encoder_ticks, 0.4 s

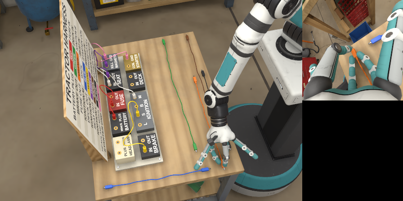R joints -24 37 126 96 40 25, 432 338 34, 1 70 -71, -1 -71 -70, 20, tips 0 -16 146, 111 -36 131, 13 14 147, -13 14 147, -112 -37 130. Torso joints 745. Base. Camera 731 748 1171, -6 -55 -84, -98 18 -5
1779,2472,3477,3143,2502,2328,20,0,-16,146,111,-36,131,13,14,147,-13,14,147,-112,-37,130,745,0,0,2048

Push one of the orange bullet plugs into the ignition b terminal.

1778,2423,3490,3101,2500,2384,18,0,-17,147,113,-36,129,8,14,146,-8,14,146,-112,-37,129,745,0,0,2048
